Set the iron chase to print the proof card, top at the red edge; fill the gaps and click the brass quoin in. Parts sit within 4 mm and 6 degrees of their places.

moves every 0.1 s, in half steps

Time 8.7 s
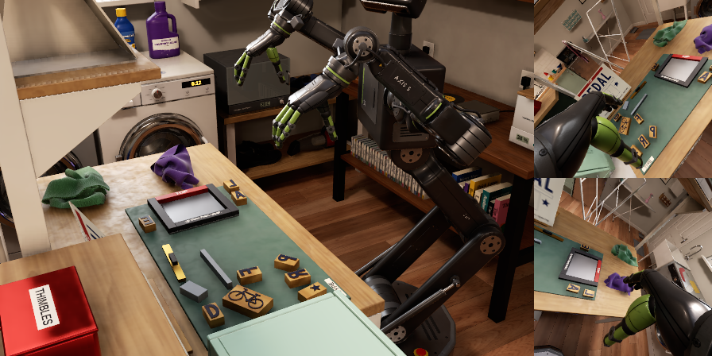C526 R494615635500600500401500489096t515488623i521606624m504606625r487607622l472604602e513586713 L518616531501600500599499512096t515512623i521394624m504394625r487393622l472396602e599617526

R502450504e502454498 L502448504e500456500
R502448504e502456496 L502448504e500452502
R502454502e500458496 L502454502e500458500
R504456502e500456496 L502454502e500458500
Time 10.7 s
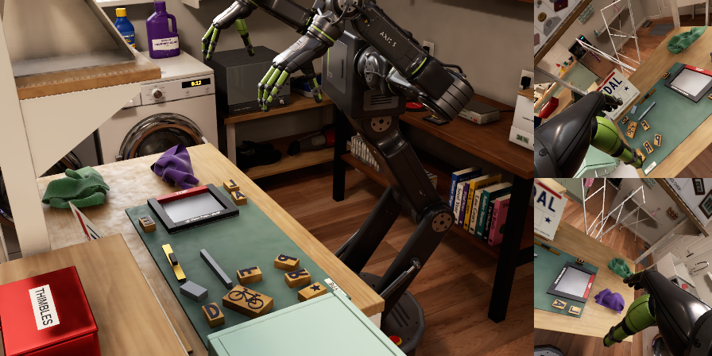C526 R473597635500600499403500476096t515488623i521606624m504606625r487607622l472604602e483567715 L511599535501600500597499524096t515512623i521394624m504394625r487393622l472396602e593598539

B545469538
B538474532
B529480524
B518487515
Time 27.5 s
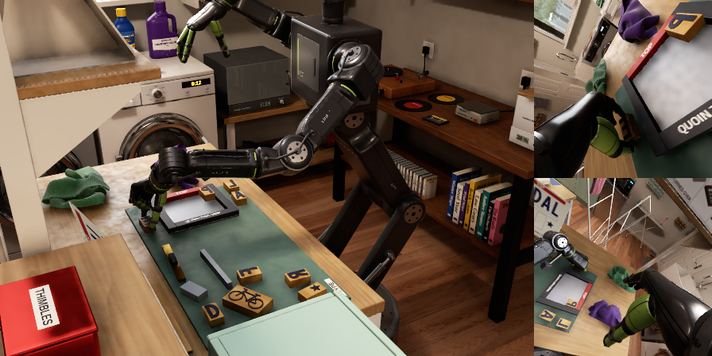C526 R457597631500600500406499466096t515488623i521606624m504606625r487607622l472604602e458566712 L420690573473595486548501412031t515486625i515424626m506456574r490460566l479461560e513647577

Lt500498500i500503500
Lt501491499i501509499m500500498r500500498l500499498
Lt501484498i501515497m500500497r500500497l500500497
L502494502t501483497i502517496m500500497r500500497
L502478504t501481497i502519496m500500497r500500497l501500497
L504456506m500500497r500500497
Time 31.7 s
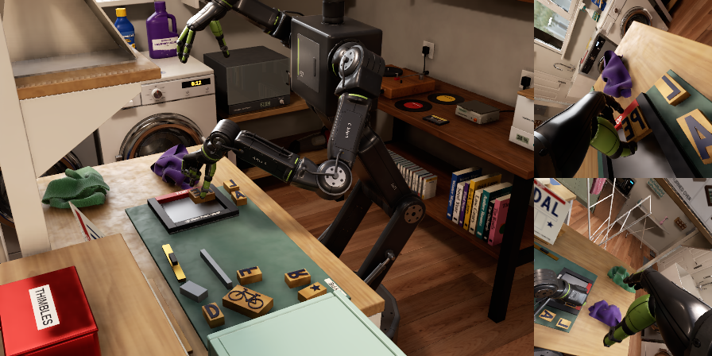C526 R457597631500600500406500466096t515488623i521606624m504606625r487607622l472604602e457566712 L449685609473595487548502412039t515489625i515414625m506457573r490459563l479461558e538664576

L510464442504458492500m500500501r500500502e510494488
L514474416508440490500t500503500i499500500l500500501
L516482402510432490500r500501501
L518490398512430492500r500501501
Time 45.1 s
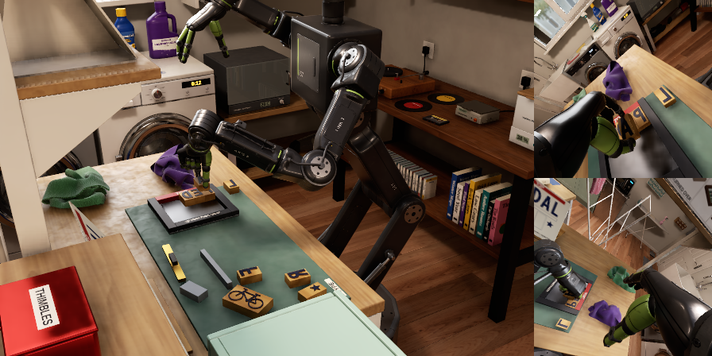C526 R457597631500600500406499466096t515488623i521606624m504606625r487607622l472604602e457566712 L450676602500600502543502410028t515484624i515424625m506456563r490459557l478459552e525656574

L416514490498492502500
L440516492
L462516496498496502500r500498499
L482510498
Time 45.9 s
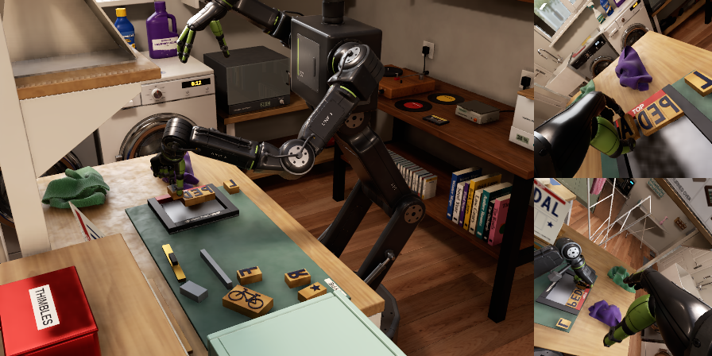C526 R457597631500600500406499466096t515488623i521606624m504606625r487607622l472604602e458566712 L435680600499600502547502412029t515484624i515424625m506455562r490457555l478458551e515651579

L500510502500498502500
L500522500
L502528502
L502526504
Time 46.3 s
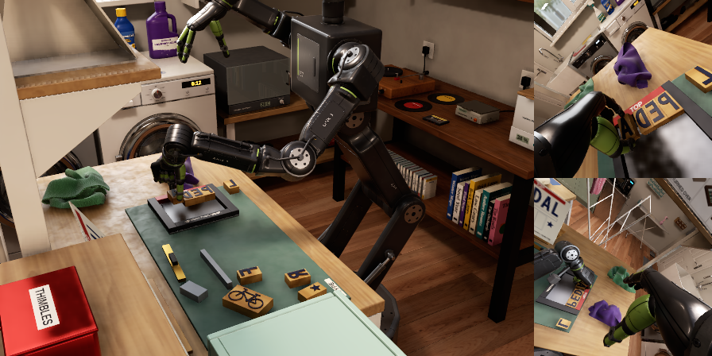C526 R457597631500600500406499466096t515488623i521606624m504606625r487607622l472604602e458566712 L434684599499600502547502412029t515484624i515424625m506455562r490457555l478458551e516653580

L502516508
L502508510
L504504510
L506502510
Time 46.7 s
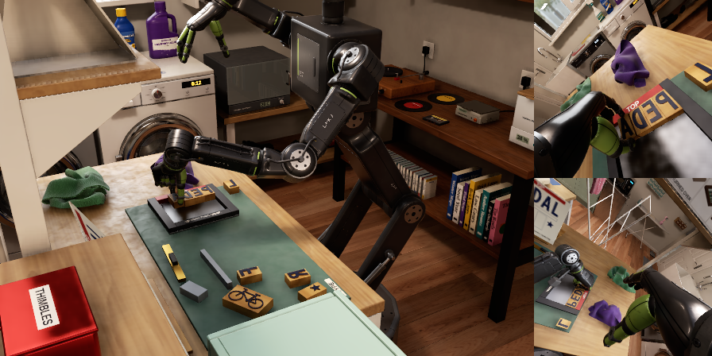C526 R457597631500600500406499466096t515488623i521606624m504606625r487607622l472604602e458566712 L435688601499600502547502412029t515484624i515424625m506455562r490457555l478458551e517654580

hold
Lt503482497
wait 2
Lt502491499i501509499
Lt499500500i500500501
Lt500502500i500498500
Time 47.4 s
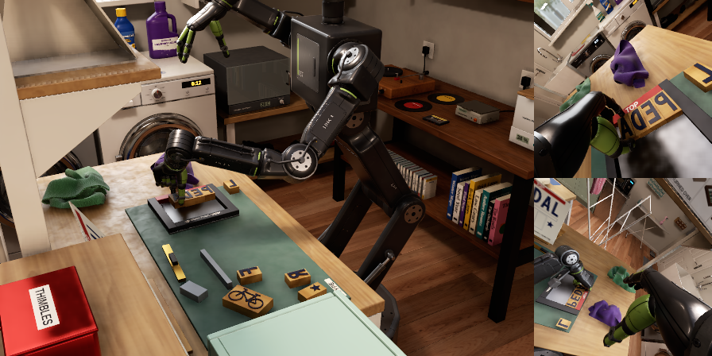C526 R457597631500600500406499466096t515488623i521606624m504606625r487607622l472604602e458566712 L435688601498600502547502412030t514485624i515424626m506455562r490457555l478458551e517655580

Lt500504500i500496500
Lt501505500i500494499m500501503r500501502l500501501
Lm500501507r500504503l500500503
Lt500501500m500502507r500501505l500501504
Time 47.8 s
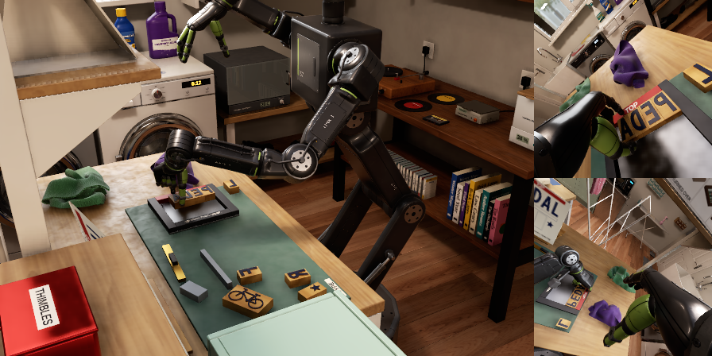C526 R457597631500600500406499466096t515488623i521606624m504606625r487607622l472604602e458566712 L435688601499600502547502412037t515490624i515418625m506456566r490458557l478459552e517655580

Lt500499500i500500501m500501507r500501504
L502484502i500501500m500500505r500500506l501502505
L504462504i500501500r500501505l501502503
L524454516496500504500m500499502r500500504l501501503
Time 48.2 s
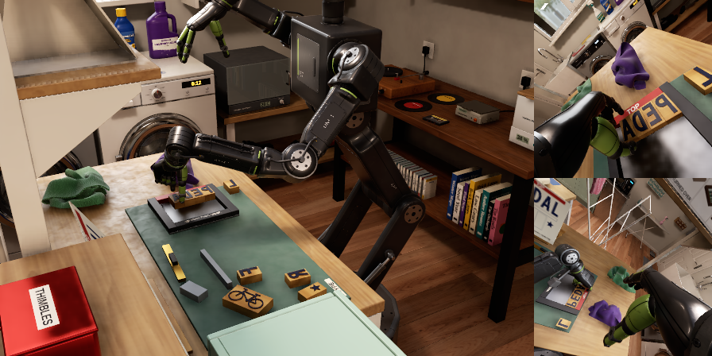C526 R457597631500600500406500466096t515488623i521606624m504606625r487607622l472604602e458566712 L435685602498600502547502412036t515489624i515418625m506457573r490460564l479461558e517654580

L562462540492502512500r500500502
L592476558490504518500t500503500i500497500l500500501
L606490566490504522500e594552492
L610504568490504522500e598548500
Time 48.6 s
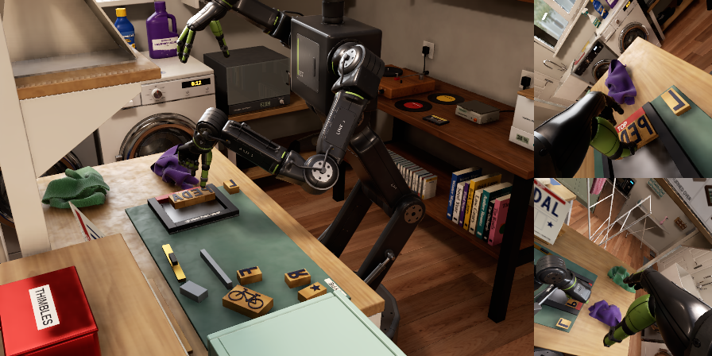C526 R457597631500600500406500466096t515488623i521606624m504606625r487607622l472604602e458566712 L452679612485599495545502411039t515491624i515416625m506456574r490460566l479461559e533662576

L600516564490504520500
L584520554490504516500
L560520540494502512500
L534516526498502506500
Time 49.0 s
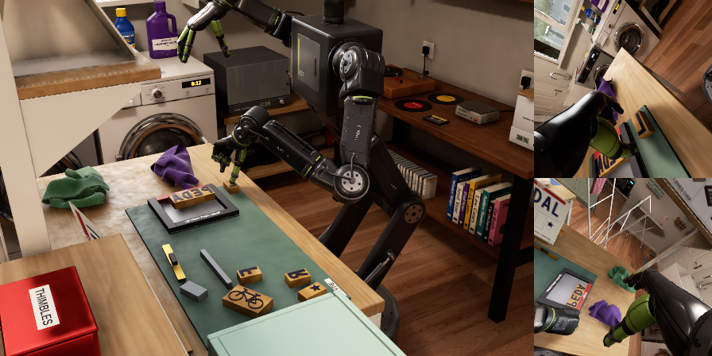C526 R457597631500600500406499466096t515488623i521606624m504606625r487607622l472604602e457566712 L470683623472595489543502410041t515491624i515415625m506456574r490460566l478461559e551669577

L514508512498502502500
hold
hold
hold
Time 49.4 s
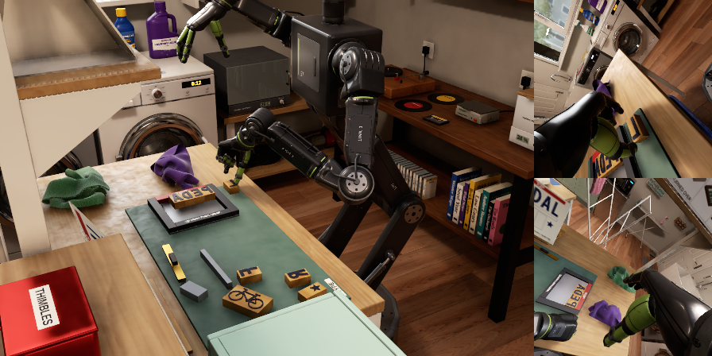C526 R457597631500600500406500466096t515488623i521606624m504606625r487607622l472604602e457567712 L472684624471595488542502409041t515491624i515415625m506456574r490460566l478461559e553669577

L502512502500498500500
L504526502
L504526502
L502516502t500494500i500505500
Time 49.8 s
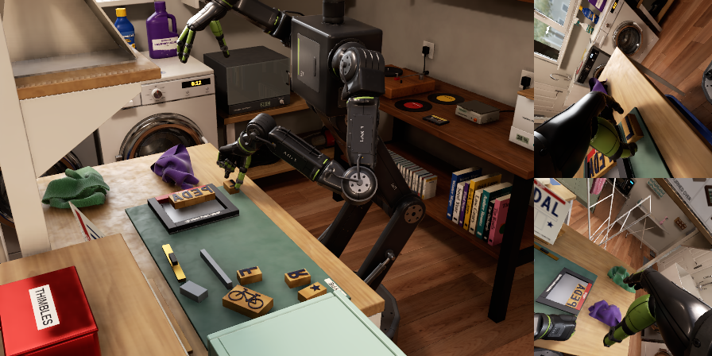C526 R457597631500600500406499466096t515488623i521606624m504606625r487607622l472604602e457566712 L472688624471595488543502410041t515491624i515415625m506456574r490460566l478461559e556670578

L502508502502500500500
Li500505500
Lt500496500i500505500
Li500505500
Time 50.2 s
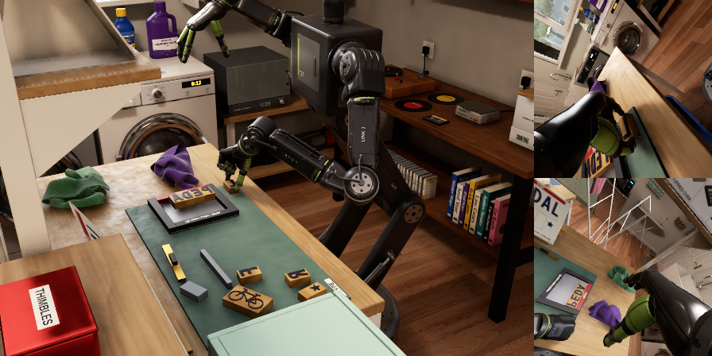C526 R457597631500600500406499466096t515488623i521606624m504606625r487607622l472604602e457566712 L472690624471595489543503410032t515486624i515421625m506456574r490460566l478461559e557670578

Lt500497500i500505500
Lt501497500
Lt501490499i501509499m500500498r500500498l501500498
L500498502t502483497i502515497m500500497r500500497
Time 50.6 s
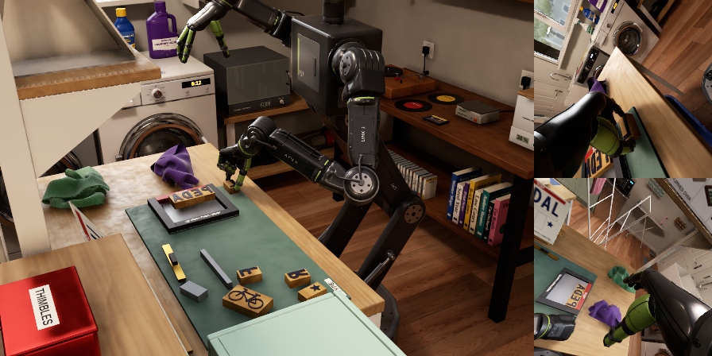C526 R457597631500600500406499466096t515488623i521606624m504606625r487607622l472604602e457566712 L472690624471595489543503410029t515484624i515424626m506456573r490460565l479461558e557670578

Lt501483497i502516497m500500497l501500497
L500494502t501481497i502518496m500500497r500500497
L502474504t501482497m500500497r500500497l501500497
L498454500m500500497r500500497
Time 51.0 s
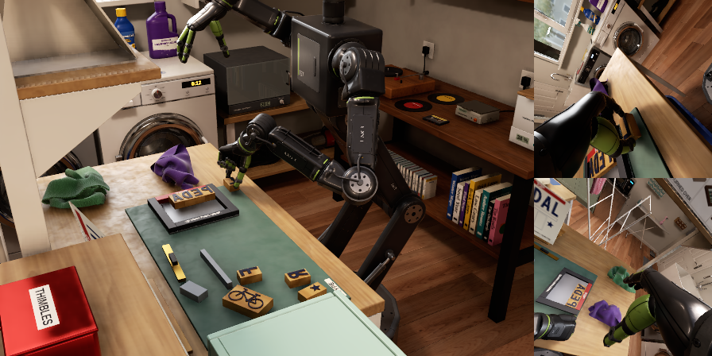C526 R457597631500600500406499466096t515488623i521606624m504606625r487607622l472604602e457566712 L472686624471595489543503410028t515484624i515424625m506456569r490460561l479461555e556670577

L474440486m500500497r500500497l500500498e450488492
L446436468498498500500m500500497r500499497l500500498e430482492
L420454452e424474492
L404478440500498500500m500500497r500499498l500499498e430472496
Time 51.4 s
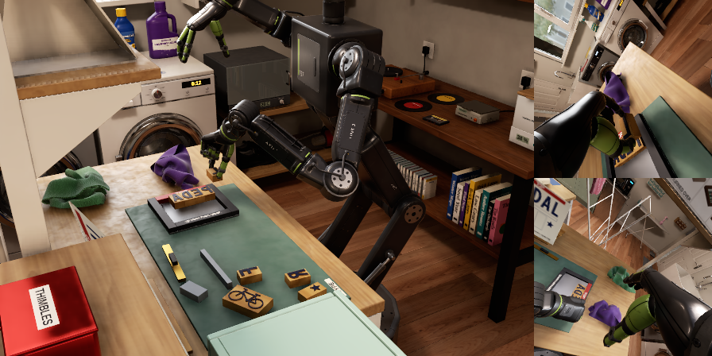C526 R457597631500600500406499466096t515488623i521606624m504606625r487607622l472604602e457567712 L458676615472595488544502410028t515484624i515424625m506456566r491459558l479461553e542666575

L398494436
L398502436500496502500
L406510440m500499499r499499499l500499499
L416514446498498502500
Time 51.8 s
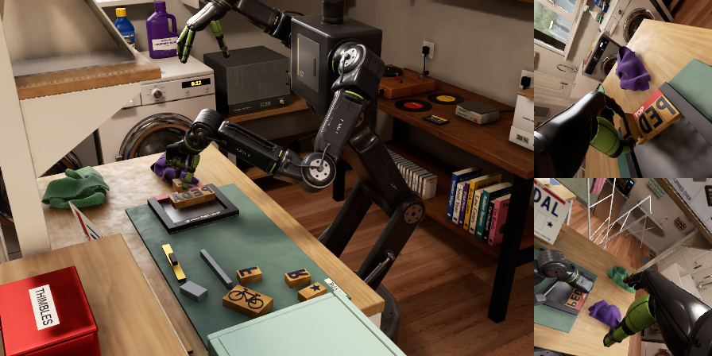C526 R457597631500600500406499466096t515488623i521606624m504606625r487607622l472604602e457566712 L436678601472595488546502411029t515484624i515424625m506456563r490459557l479459551e528659576

L436516460498498502500
L460516478r500498499l500499500
L484508492
L498502498
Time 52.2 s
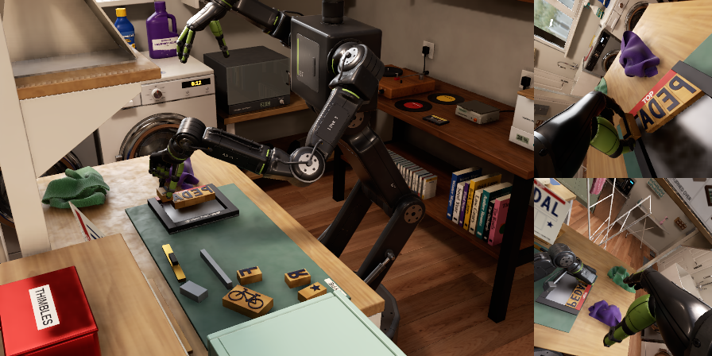C526 R457597631500600500406499466096t515488623i521606624m504606625r487607622l472604602e458566712 L428680597472595488546502411029t515484624i515424625m506455563r490457556l478458551e521656578

hold
L502498502
hold
L502506502500500502500
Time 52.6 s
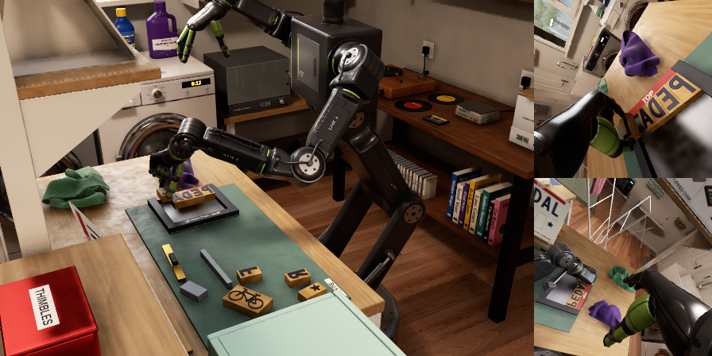C526 R457597631500600500406499466096t515488623i521606624m504606625r487607622l472604602e458566712 L428681596471595487546502411029t515484624i515424625m506455563r490457556l478458551e521656578

L502514502502500502500
L504516502
L502512504
L506506504
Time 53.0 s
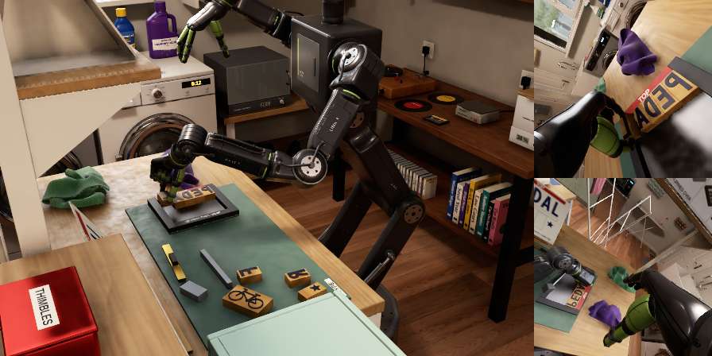C526 R457597631500600500406499466096t515488623i521606624m504606625r487607622l472604602e458566712 L429684597471595488546503411029t515484624i515424625m506455563r490457556l478458551e523658578

L508500506
L506502504
L502508504
L500512504
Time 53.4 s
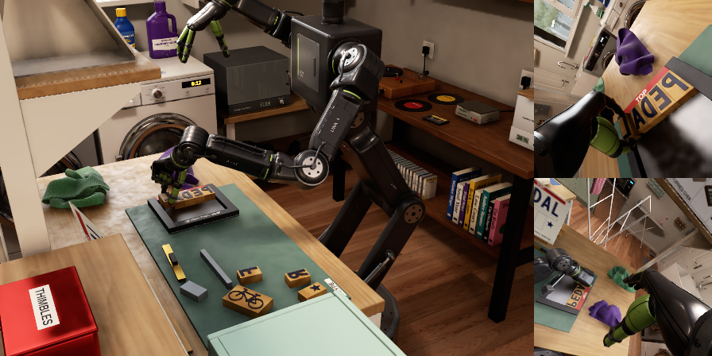C526 R457597631500600500406499466096t515488623i521606624m504606625r487607622l472604602e458566712 L429686597471595488546503412029t515484624i515424625m506455563r490457556l478458551e524658578

L498510506
L498508508
L498506508
L498504506
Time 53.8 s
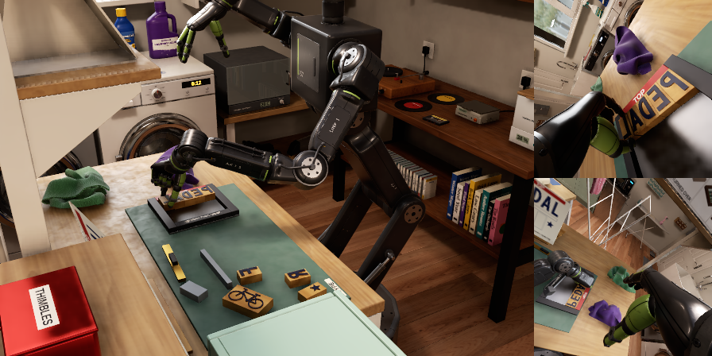C526 R457597631500600500406499466096t515488623i521606624m504606625r487607622l472604602e458566712 L429688598471595488546503412029t515484624i515424625m506455563r490457556l478458551e524659579

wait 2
Lt501486498i501513498
Lt500495500i500504500
Lt500501500i500499500
L502500502t500503500i500497500
Lt500505500i500495500
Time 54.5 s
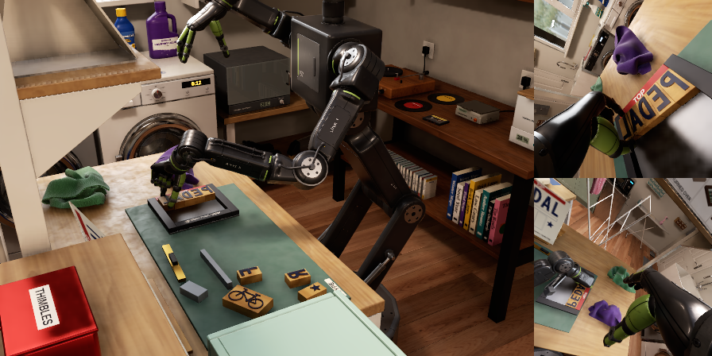C526 R457597631500600500406499466096t515488623i521606624m504606625r487607622l472604602e458566712 L429688598471595488546503411031t515486625i515423625m506455563r490457556l478458551e523659580

hold
hold
Li501498500
L500494502i501498500
L502476500500498500500
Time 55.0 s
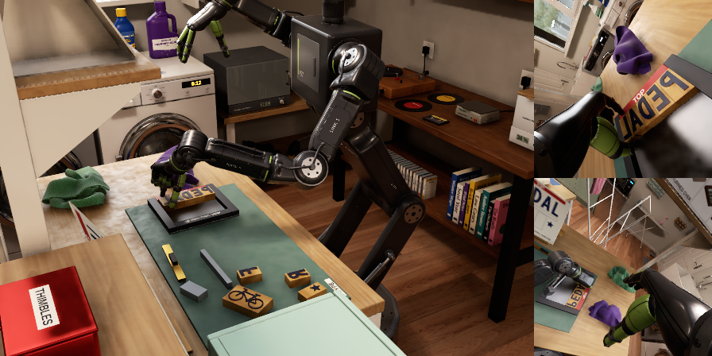C526 R457597631500600500406499466096t515488623i521606624m504606625r487607622l472604602e458566712 L429688598471595488546503411038t515490625i516419625m506455563r490457556l478458551e523659579

L506456492500492500500m500501502r500501502l500501501
L524454458502472496500t500499500m500501506r500502504l500502504
L544466422504452490500t500494500i499506500m500501511r500503510l501503509
L554480400508440490500t500488500i499512500
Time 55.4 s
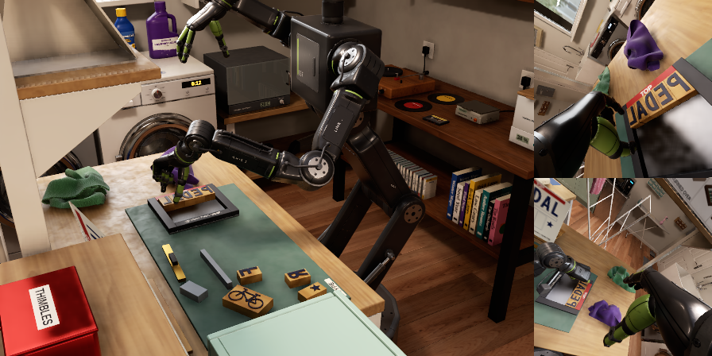C526 R457597631500600500406500466096t515488623i521606624m504606625r487607622l472604602e457566712 L434680588477596484564503423036t515489625i516419625m506457569r490459561l478461555e528658574

L556488392510434490500t500489500i499512500l501500504e556506472
L556494388510432490500t500490500i500507500e552504478
L556498390510432492500t500497500i500505500
L558500390512432494500t500497500i500504500
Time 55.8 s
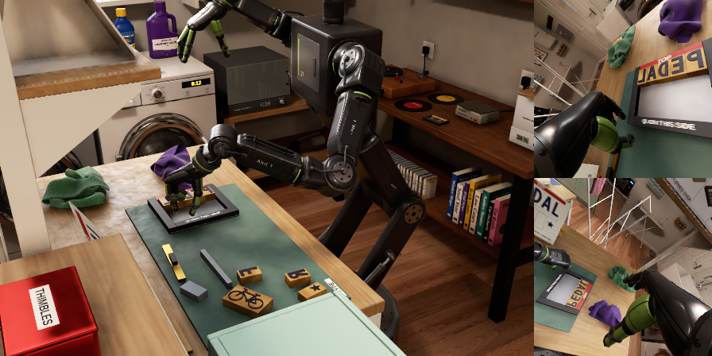C526 R457597631500600500406499466096t515488623i521606624m504606625r487607622l472604602e458566712 L446679563492598484593502464018t515476625i515431625m506457574r490460566l479461559e541658568

L558502390514432494500i500502500
L558504388514432496500t501492498i501507498m500500499r500500499l500500499
L558506390512434498500t500496499i500504499m499500500r500500499l500501500
L556508398512438500500t500492498i501509498m500500498r500500498l500500499
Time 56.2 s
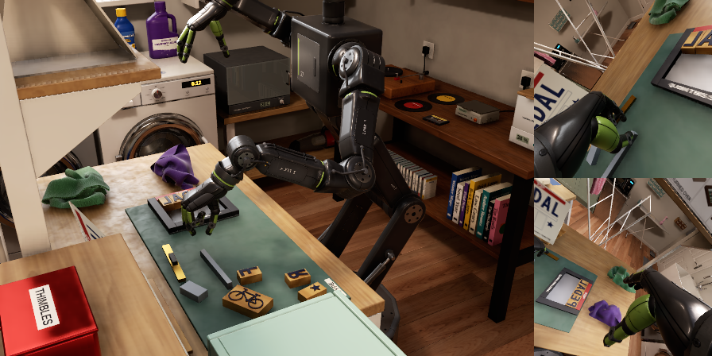C526 R457597631500600500406499466096t515488623i521606624m504606625r487607622l472604602e457566712 L459681539500600493599501515009t516471624i516437624m506457574r490460565l479461559e551657565

L550512408510444502500t500499500i500499500m500500501r500500501l500500501
L538512430506456502500t501493499i501505499m500500498r500500499l500499499
L524510458504472500500t500504501i499494501m500500501r500500501l500500501
L512506482502486500500
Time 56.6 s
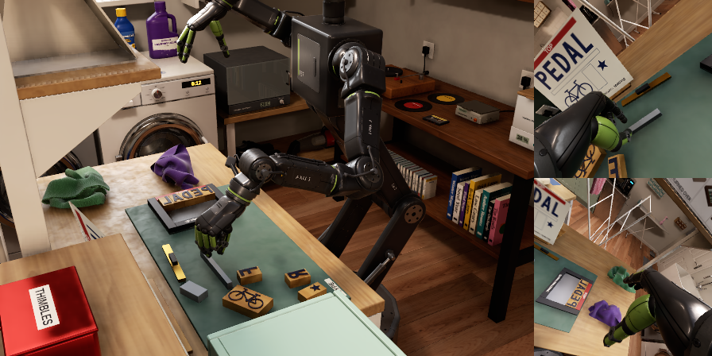C526 R457597631500600500406499466096t515488623i521606624m504606625r487607622l472604602e457566712 L468684523500600500588500547004t516467623i516439624m506457573r490460565l478461559e554657564

hold
hold
Li500499501
L502496502
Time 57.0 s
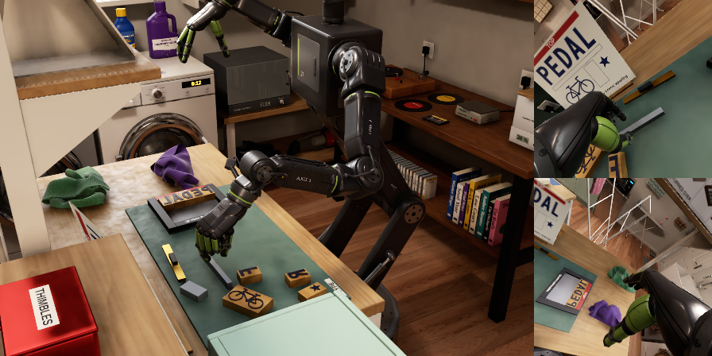C526 R457597631500600500406499466096t515488623i521606624m504606625r487607622l472604602e457566712 L468684522500600500587500549012t515472624i515433626m506457574r490460566l478461560e554657565

hold
L498500504
L492504506500502498500
L492512506
L496524504
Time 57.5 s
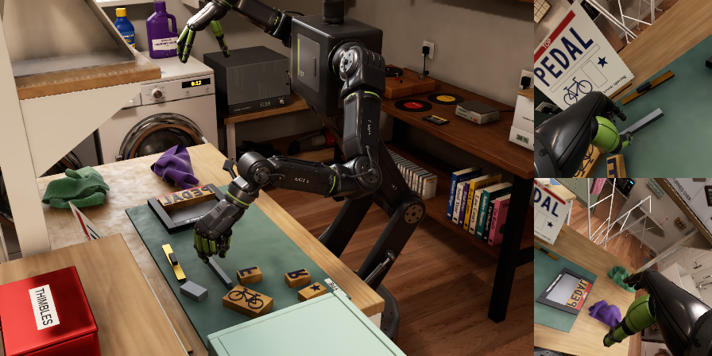C526 R457597631500600500406499466096t515488623i521606624m504606625r487607622l472604602e457566712 L467686522501600500588499548012t515472624i515433626m506457574r490460566l478461560e553658565

L500526504
L502520504
L502510502t500496501i500506500
L502502502
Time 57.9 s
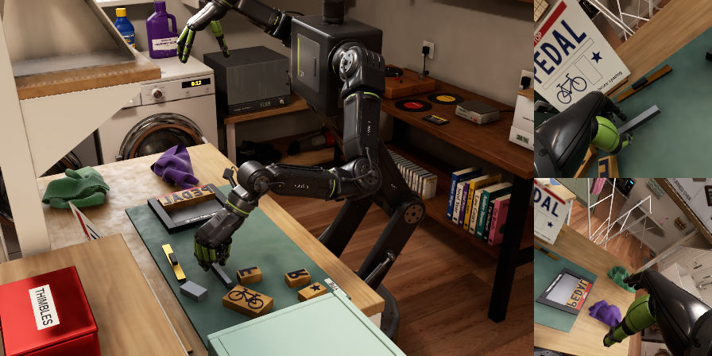C526 R457597631500600500406499466096t515488623i521606624m504606625r487607622l472604602e457566712 L467691523501600500588499548011t515472624i515434626m506457574r490460566l478461560e553659566

Lt500495500i500507500
Lt500494500i501507500
Lt500494500i501507500
Lt500495500i501507500
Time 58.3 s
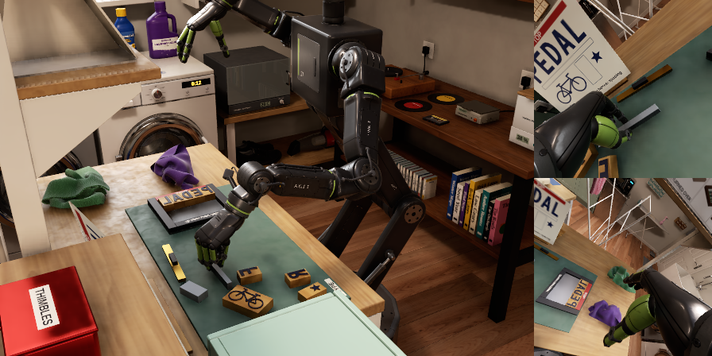C526 R457597631500600500406499466096t515488623i521606624m504606625r487607622l472604602e457566712 L467691523501600500588499548002t515466625i516442626m506457574r490460566l478461560e554659566

Lt500496498i501506498
Lt501492497i502510496m500500497r500500498l501500498
L502488502t501490496r500500497
L502466502t501488497i501510497m500500497l501499497
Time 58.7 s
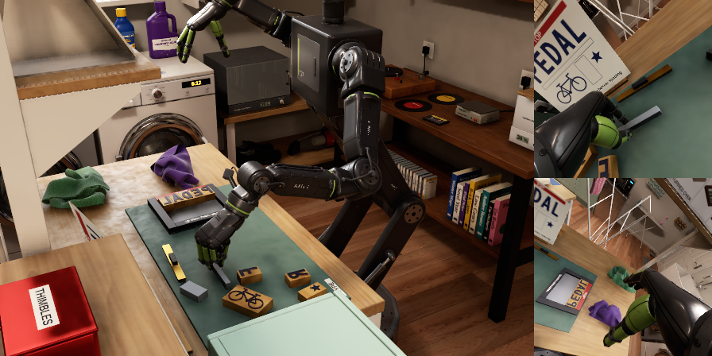C526 R457597631500600500406499466096t515488623i521606624m504606625r487607622l472604602e457566712 L467690523501600500588499548001t515466625i517444626m506457572r490460564l479461558e554659566

L496446518498508500500m500500497r500500497
L490436544498526500500t501490497m500500497r500500497l501500497
L484444570500546500500
L476462592500562500500i502511496m500500497r500500497l500500498e482496498
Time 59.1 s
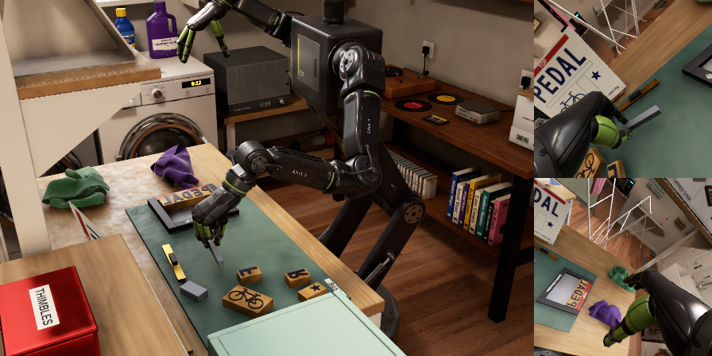C526 R457597631500600500406499466096t515488623i521606624m504606625r487607622l472604602e457566712 L464679531501600499595499531001t515465625i516443626m506457568r490460561l479461555e553656563

L472482606500570500500m500500497l500500498
L470492612500574500500
L470496610500574500500m500500497r500499498l500499498
L470500610502572500500
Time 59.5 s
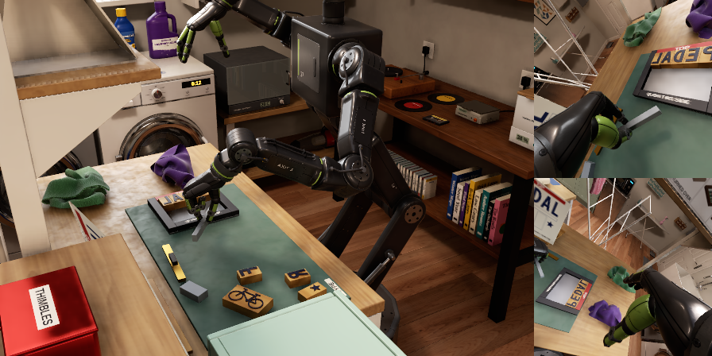C526 R457597631500600500406500466096t515488623i521606624m504606625r487607622l472604602e457567712 L458677554501600498597499476001t515466624i516444626m506456565r490460558l479460553e547656565

L472504610502572500500
L472506610502574500500m500499499r499499499l500499499
L472508606502570500500
L474510596502562502500
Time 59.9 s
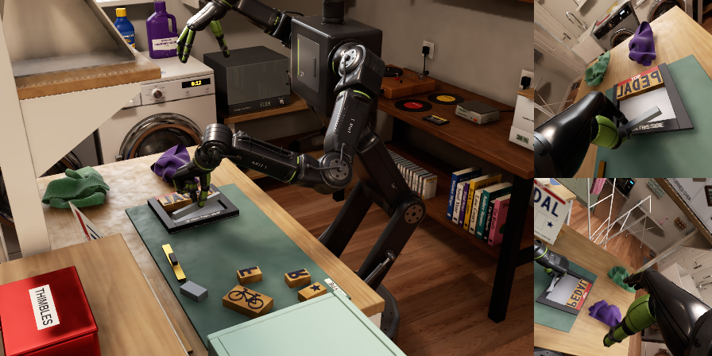C526 R457597631500600500406499466096t515488623i521606624m504606625r487607622l472604602e458567712 L452678577501600499571499429001t515466624i516444626m506456563r490459557l478459551e535656569

L480512578502552502500t502490497r500499499
L488512554500536500500
L494508534500522500500
L498502514
